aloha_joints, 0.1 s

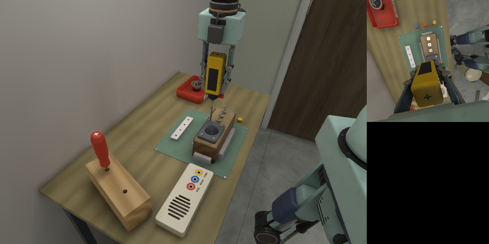R joints -13 18 -48 121 17 49 -123, 368 -188 218, -1 0 -100, -98 21 1, 41. Torso joints 437. Camera 345 359 525, 15 -76 -64, -98 -21 2
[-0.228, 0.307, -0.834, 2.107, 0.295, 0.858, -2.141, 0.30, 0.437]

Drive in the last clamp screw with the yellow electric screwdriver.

[-0.220, 0.298, -0.822, 2.109, 0.282, 0.857, -2.183, 0.20, 0.437]
